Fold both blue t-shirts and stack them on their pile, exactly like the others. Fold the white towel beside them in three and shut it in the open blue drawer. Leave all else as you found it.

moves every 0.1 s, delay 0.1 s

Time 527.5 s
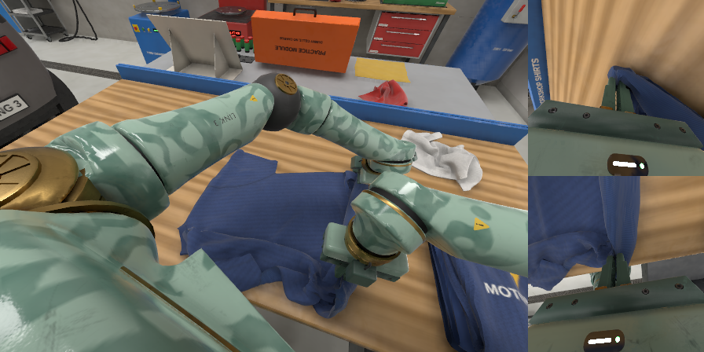C549 R537604284500600500595500470005e596538246 L572623367508581559490559420004e503545333 E543549

R511482489
R511482488
R511482488
R511484489
R507490493
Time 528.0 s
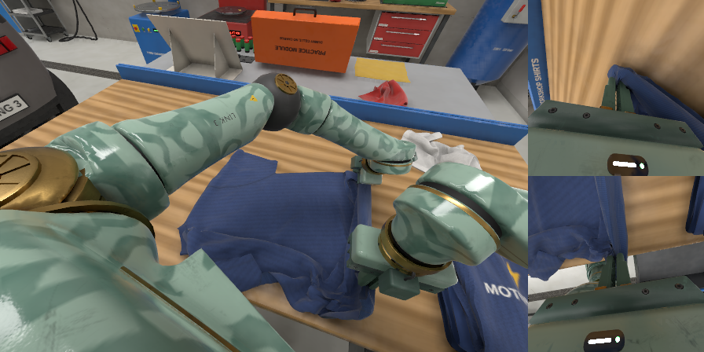C549 R544593277500600501595500470005e604530238 L572622367508581559490559420004e502545333 E543549

R501496497499501500500
R499499499
hold
hold
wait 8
R507506499 L505497499500502497500
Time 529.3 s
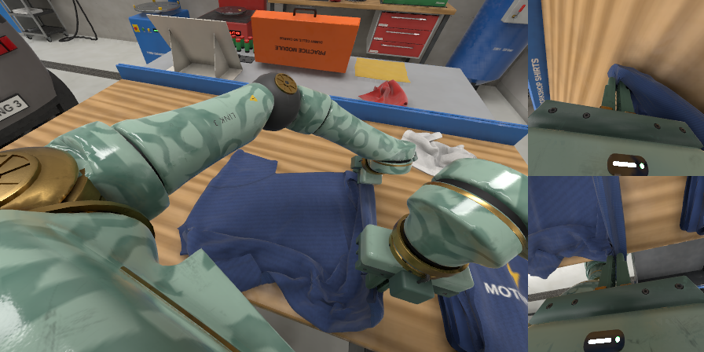C549 R545592277500600500595500470005e604530237 L572622367508581559490559420004e502545333 E543549

R514512499 L511494498499503493500
R518514499 L513493498499503491500
R518514499 L513493498499503491500
R517514500 L512493498499503491500
R517514500 L512493497499503490500
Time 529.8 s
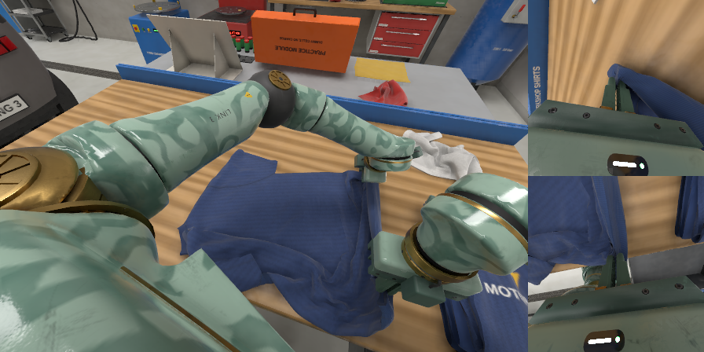C549 R552598277500600500595500470005e607533233 L577620366519580557493559419004e500545335 E543549

R518514500500499500500 L512493497500503490500
R518514499 L513493497500504491500
R515515499501500503500 L513498498499503494500
R512516499503501507500 L512503498499502496500
R512517499503501508500 L513506498500501497500
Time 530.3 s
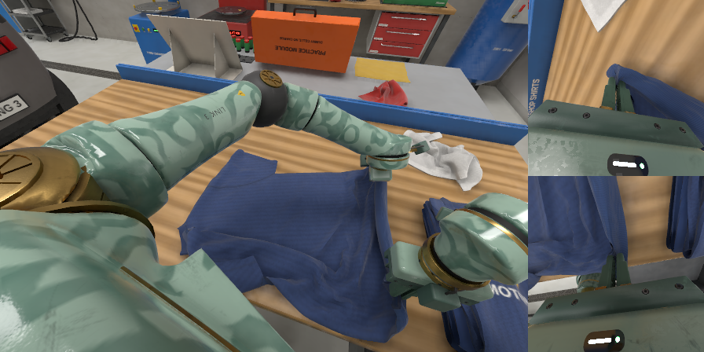C549 R561606277498600500595502470005e611537226 L584617365535577554498558418004e498546337 E543549

R512516499503500508500 L513506497500501497500
R511516500503500508500 L513506498500501497500
R511516500503500508500 L512506498500501497500
R511516499503500509500 L513506498500501497500
R511515499503500508500 L512505498499501497500
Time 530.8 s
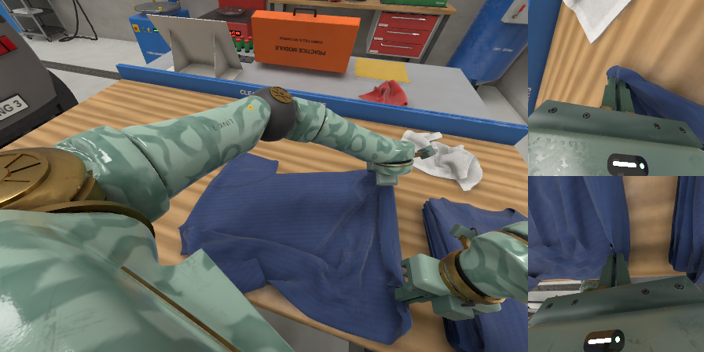C549 R568615277483598505594518471005e616546215 L591621364540575553500557418004e502551333 E543549

R506509500502500505500 L507503499
R501503500
hold
hold
hold
